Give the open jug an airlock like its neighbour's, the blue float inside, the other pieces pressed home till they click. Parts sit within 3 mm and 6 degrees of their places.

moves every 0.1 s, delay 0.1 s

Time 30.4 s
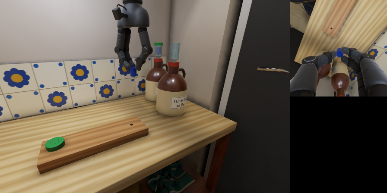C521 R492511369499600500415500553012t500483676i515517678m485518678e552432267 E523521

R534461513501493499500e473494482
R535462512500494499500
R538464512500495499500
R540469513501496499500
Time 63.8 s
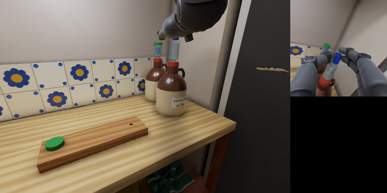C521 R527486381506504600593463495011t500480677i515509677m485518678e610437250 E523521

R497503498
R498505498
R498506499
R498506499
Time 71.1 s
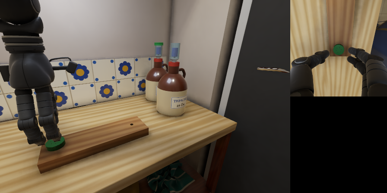C521 R441545319500600500543500410056t500460676i515538678m485539678e549445289 E523521

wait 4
R500499499
hold
hold
hold
R500500500500507500500t500505500i500495500m500495500
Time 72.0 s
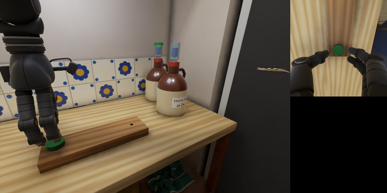C521 R441545319500600500543500410056t500460676i515538678m485539678e550446290 E523521

R500501500500514500500
R500502500500516500500i500496500
R500503500500515500500t500506499i500495499m500496499
R500503500500514500500t500501500i500499500m500500501
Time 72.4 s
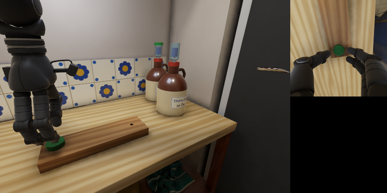C521 R441546320500600500525500403047t500465676i515534678m485534678e550448292 E523521

R499502500500513500500m500500501
R499502500500511500500t500498501e498497496
R499503500500509499500i500501500e497491489
R500503499500508500500
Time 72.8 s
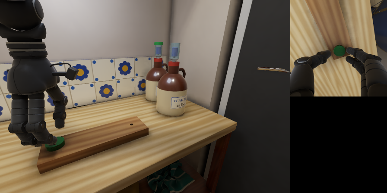C521 R441548320500600500507500400045t500466677i515533678m485534679e550449294 E523521

R500503500500507500500
R501503500500505500500
R500503499500504500500
R499504499500503500500
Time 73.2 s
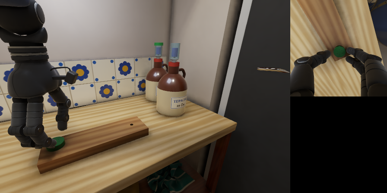C521 R441550320500600500497500400046t500465677i515533678m485534679e550448293 E523521

R499505500500502500500
R500507500
R500509499
R500509498e500502502
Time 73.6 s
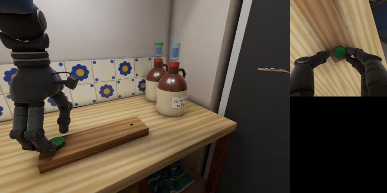C521 R441553320500600500494500400046t500465677i515533678m485534679e550450296 E523521

R500506499e500501501
R499502499
hold
hold
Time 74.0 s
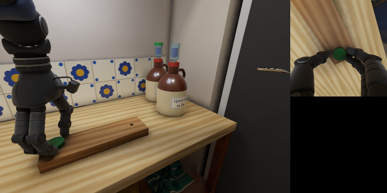C521 R441555320500600500495500400046t500465677i515533678m485534678e550451296 E523521

Rt500506500i500495500m500494500
hold
R499500499
Rt500506500i500495500m500494500
Rt500506500i500495500m500494500
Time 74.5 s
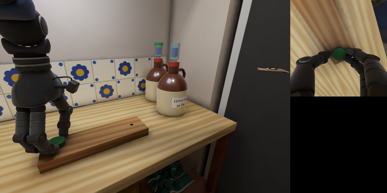C521 R441555320500600500495500400036t500470677i515528678m485529678e550451296 E523521

Rt500501499m500499499
Rt500504499i500499500m500497499
R499500499t500509497i500496498m500494498
Rt500513496i500493497m500491497
Rt500513496i500492497m500490497
Ri500491498
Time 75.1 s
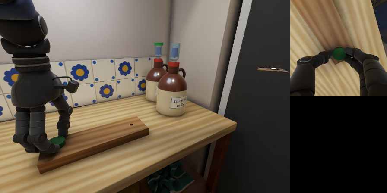C521 R441555320500600500495500400033t500472677i515527678m485528678e550451296 E523521

hold
hold
R501492500499500502500t500516494i500488496m500487496
R502483502497500504500t500518494i500487496m500486496
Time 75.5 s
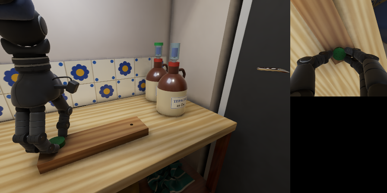C521 R441555320500600500495500400033t500472676i515526678m485527678e550451296 E523521

R506473506494500509500
R510466510491501512500
R517464517490501513500
R520465521491500512500
